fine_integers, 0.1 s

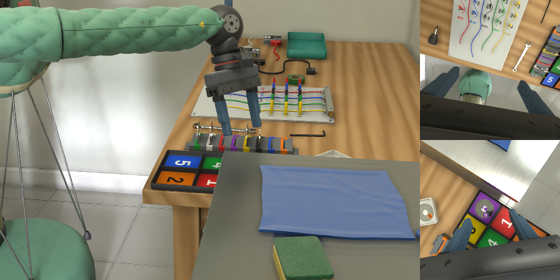R 786 -571 142, 22 -26 -94, -76 -65 0, 69. L 741 -75 319, 0 0 -100, 0 -100 0, 110. Camera 789 -1730 606, -5 92 -39, 100 6 1
78590,-57095,14247,26897,-12289,4772,6916,74062,-7532,31853,-31396,-9,30,11000

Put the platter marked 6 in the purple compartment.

78073,-57009,14937,26886,-12294,4728,6916,74090,-7535,31829,-31385,-9,39,11000
